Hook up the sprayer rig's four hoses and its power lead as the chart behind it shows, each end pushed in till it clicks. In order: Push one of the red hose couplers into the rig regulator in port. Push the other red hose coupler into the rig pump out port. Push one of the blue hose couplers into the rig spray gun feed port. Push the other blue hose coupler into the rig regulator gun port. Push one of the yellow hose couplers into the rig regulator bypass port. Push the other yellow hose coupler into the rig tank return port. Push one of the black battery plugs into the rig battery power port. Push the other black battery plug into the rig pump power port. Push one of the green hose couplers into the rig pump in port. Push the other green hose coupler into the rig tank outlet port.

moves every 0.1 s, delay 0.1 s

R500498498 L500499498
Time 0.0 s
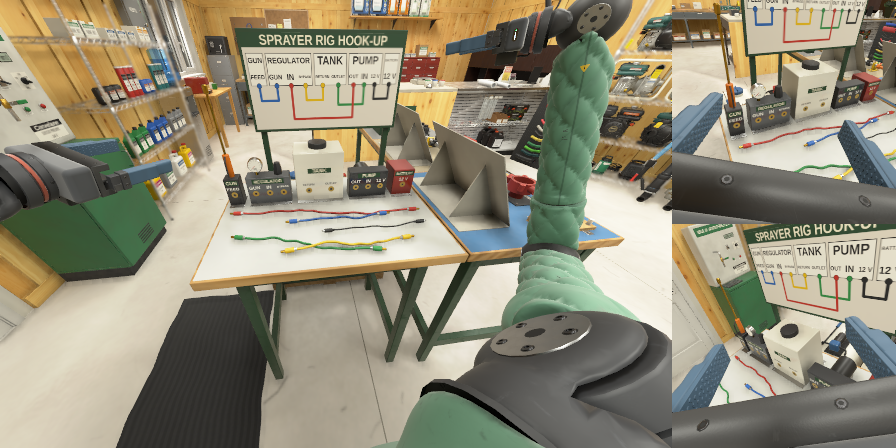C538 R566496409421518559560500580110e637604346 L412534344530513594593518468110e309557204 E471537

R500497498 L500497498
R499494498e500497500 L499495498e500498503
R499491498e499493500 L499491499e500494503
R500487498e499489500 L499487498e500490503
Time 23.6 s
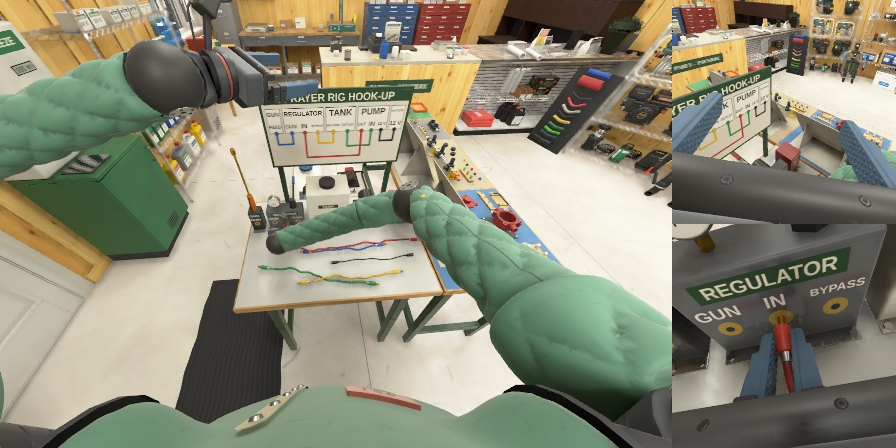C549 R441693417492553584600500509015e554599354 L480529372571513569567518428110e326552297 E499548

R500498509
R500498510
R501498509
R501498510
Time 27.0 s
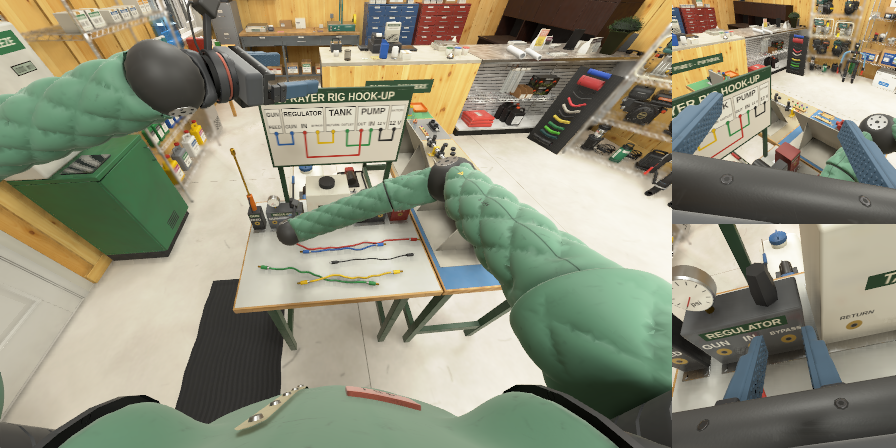C549 R461667411492552585600500509034e580579359 L480529372571513569567518428110e325552297 E499548

R550471500501501500500e544478496
R550470500
R550471500501501500500
R550470500
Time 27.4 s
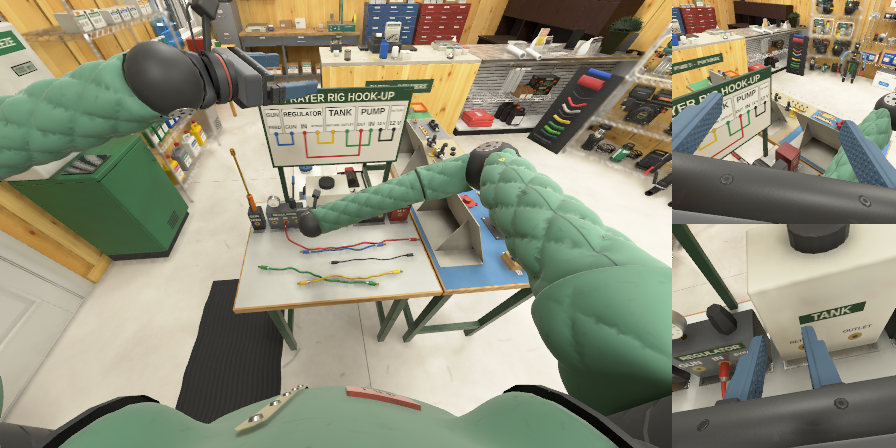C549 R478657411493551586600500508034e595572357 L479529372571513569567518428110e325552297 E499548

R548471500501501500500e542478488
R550470500e541477486
R550470500501501500500e543478483
R549472500e542479481
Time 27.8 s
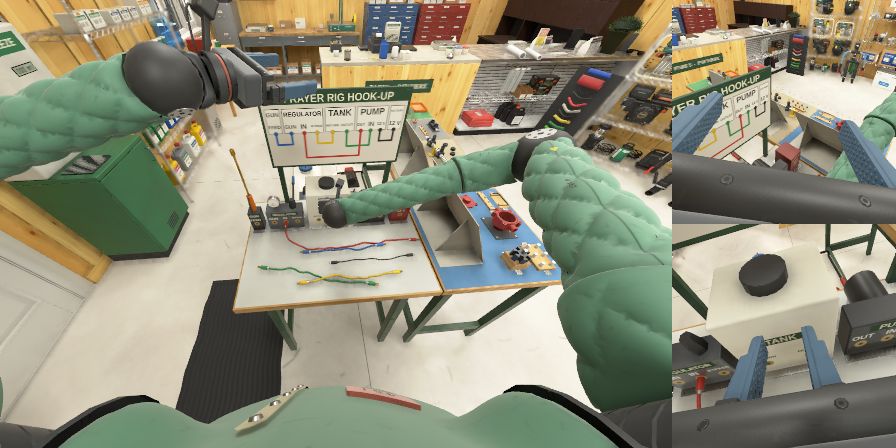C549 R498645411494550586600500507034e615562352 L479529372571513569567518428110e324552296 E499548

R548471500501500500500e541478479
R550470500501501500500
R548471500501501500500
R550470500501501500500
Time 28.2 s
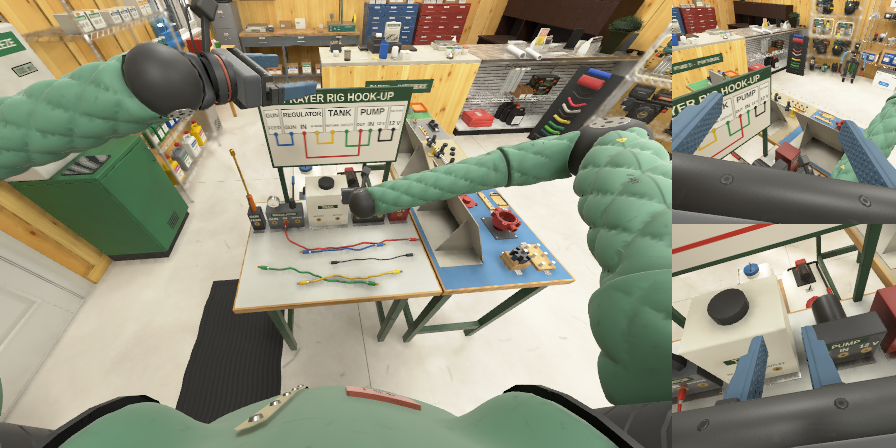C549 R518633412494549587600500507034e634553342 L479529372571513569567518428110e324552296 E499548

R549471499501500500500e538482470 Le502502503
R549471500501501500500e536482469
R549471500501501500500e535483467
R549471500
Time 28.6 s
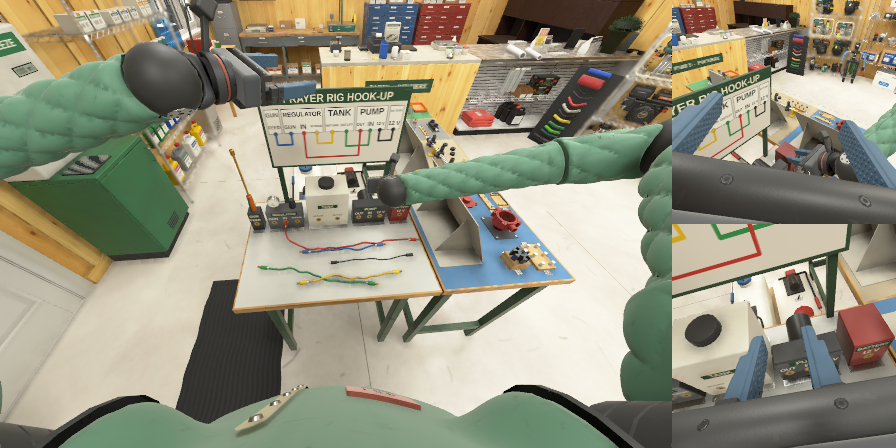C549 R538621412495548588600500506034e651545329 L479529372571513569567518428110e323552296 E499548

R548471500501501500500
R548471500
R548470499501500500500
R548471499501500500500e525490462
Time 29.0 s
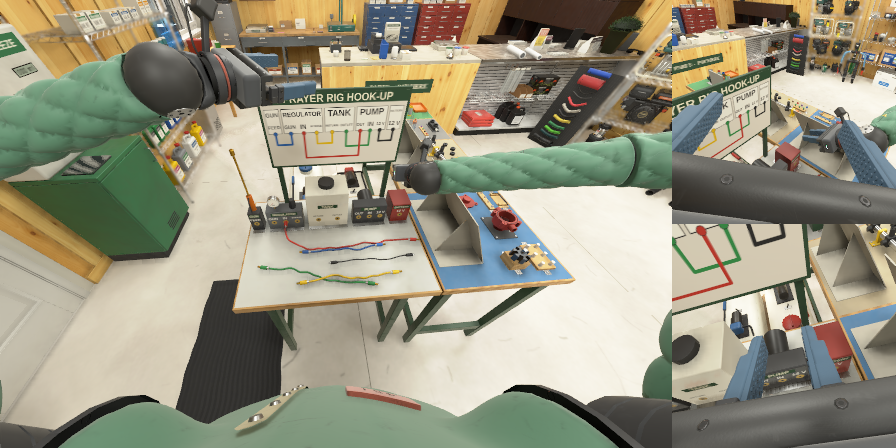C549 R558610413496547588600500504034e667539312 L478529372571513569567518428110e323552296 E499548

R549470500501501500500e523491462
R548470500501501500500e522494462
R548470500501501500500e520497462
R547471500e517497465
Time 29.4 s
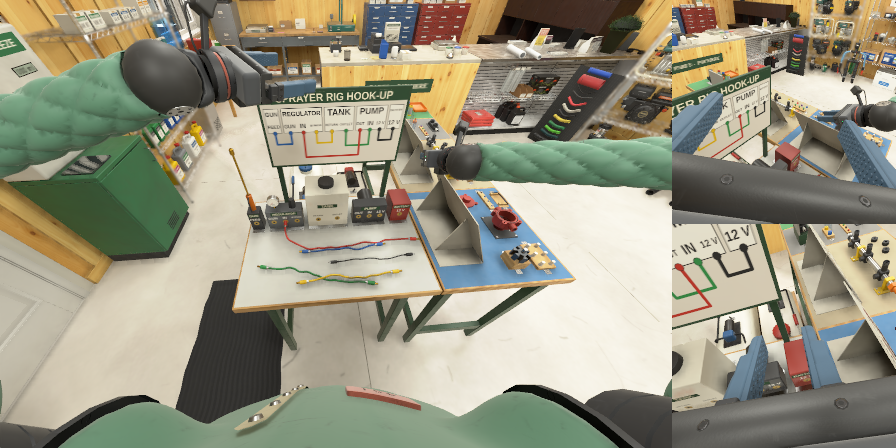C549 R578598413496546589600500504034e678536293 L478529372571513569567518428110e323552297 E499548

R544474499501501500500
R537475499
R530481499501500500500
R524483500
